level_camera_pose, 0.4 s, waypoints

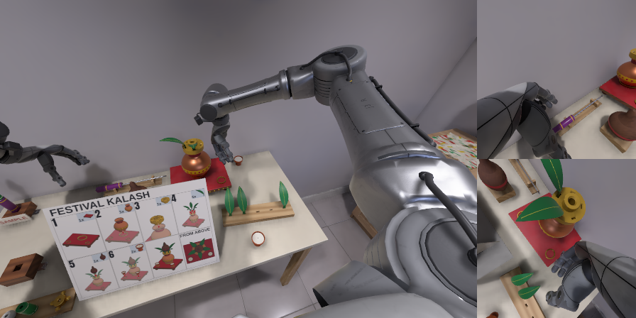R -40 475 520, 42 74 -52, -39 67 63, 37, tips 14 24 134, 25 78 136, 6 78 135, -11 78 131. L -590 475 457, 39 92 -5, 6 -8 -99, 99, tips 9 7 134, 25 -109 135, 6 -109 135, -12 -110 131. Base. Head -26 42. Camera 1398, 0 67 74, 100 0 0
R490619380542574448461567563037t500500500i500500500m500500500r500500500 L352619364539592495506492401099t500500500i500500500m500500500r500500500 B500500500 E500500

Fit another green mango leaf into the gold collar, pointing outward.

R502635370523571434487570570037 L353619364539592495506492401099t499500500 E501500
